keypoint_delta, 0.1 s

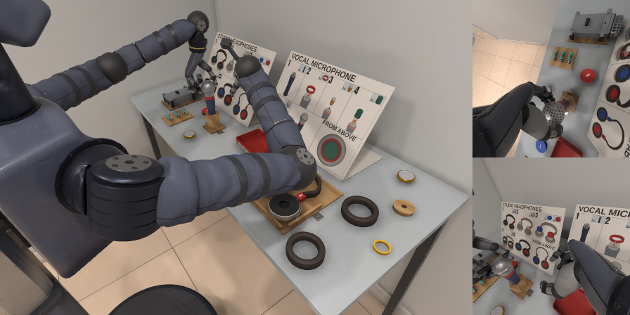R -28 429 905, -49 74 45, 67 0 74, 29, tips 15 16 124, 15 78 126, 6 44 74, -10 40 66, -22 39 60. L -148 454 1002, 46 88 -8, 89 -46 -2, 48, tips 16 -14 125, 24 -78 125, 6 -77 126, -10 -40 66, -21 -39 60. Base. Camera 637, -5 62 78, 100 9 0

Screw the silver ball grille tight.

R500500500497500497503500503t500499500m499500500r500500500l500500500 L500500500485507500514492500t499501500i500505500m500501499r500500500l499500500 B500500500
